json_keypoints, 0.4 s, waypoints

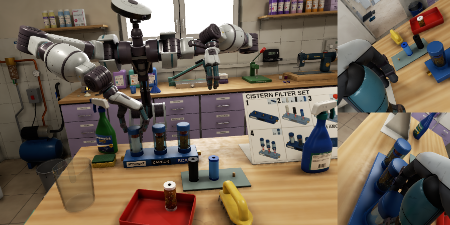R 669 9 158, -1 -1 -100, 12 99 -1, 49, tips 20 24 153, 31 93 154, 6 91 154. L 507 368 294, 0 -1 -100, -100 -2 0, 46, tips 21 -25 153, 30 -91 155, 6 -91 154. Base. Camera 1613 166 522, -95 0 -31, 2 100 -7
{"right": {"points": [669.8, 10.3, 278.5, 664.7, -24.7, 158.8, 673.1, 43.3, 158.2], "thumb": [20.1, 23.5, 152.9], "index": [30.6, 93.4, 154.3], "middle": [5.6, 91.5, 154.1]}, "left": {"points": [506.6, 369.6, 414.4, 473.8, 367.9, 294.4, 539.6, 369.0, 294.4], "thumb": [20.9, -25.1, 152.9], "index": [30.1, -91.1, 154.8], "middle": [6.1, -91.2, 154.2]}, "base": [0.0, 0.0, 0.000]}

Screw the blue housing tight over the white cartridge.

{"right": {"points": [669.9, 10.2, 277.5, 659.0, -15.6, 157.7, 679.7, 34.3, 157.2], "thumb": [23.8, 51.0, 146.8], "index": [29.7, 74.6, 150.5], "middle": [5.7, 82.7, 151.9]}, "left": {"points": [507.0, 369.9, 414.3, 474.2, 368.2, 294.2, 540.0, 369.3, 294.3], "thumb": [21.0, -24.4, 152.9], "index": [30.0, -91.4, 154.8], "middle": [6.2, -91.1, 154.2]}, "base": [0.0, 0.1, 0.000]}
